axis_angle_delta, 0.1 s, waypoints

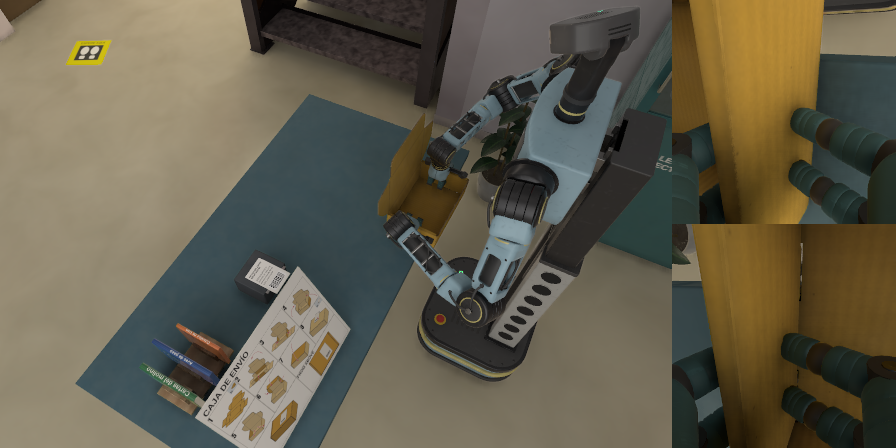R 321 -110 817, 0 -30 -95, 3 95 -30, 3, tips 19 -14 128, 19 5 124, -19 5 124, -19 -14 128. L 324 138 822, -1 -51 -86, 4 86 -51, 9, tips 18 11 127, 19 -15 129, -19 -15 129, -19 10 126. Base. Camera 108 932 2121, 29 -46 -84, -88 -48 -4

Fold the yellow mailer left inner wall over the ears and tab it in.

right position: -0.1 -0.3 -1.0; rotation: -0.05 0.93 0.37 0.4; gripper: 0.0; thumb: 0.0 1.7 -0.8; index: 0.0 -1.9 -1.1; middle: 0.0 -1.9 -1.1; ring: 0.0 3.0 -1.7
left position: 0.0 0.2 -1.4; rotation: 0.01 0.76 -0.66 0.3; gripper: 0.0; thumb: 0.0 -0.9 -0.4; index: 0.0 2.8 -1.6; middle: 0.0 2.7 -1.5; ring: 0.0 -2.1 -1.1
base: 0.1 0.0 0.0
